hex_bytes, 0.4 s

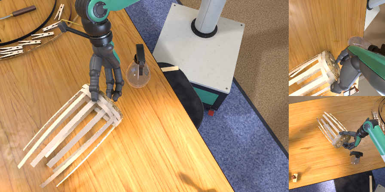R -74 825 411, -5 49 -87, 44 79 43, 83, tips 16 2 152, 29 105 155, 6 105 154. Camera 949, 5 89 45, 100 -6 0

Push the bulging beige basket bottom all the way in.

81B7EA8339107EF7407217FF8278018067E57FE8017F3801
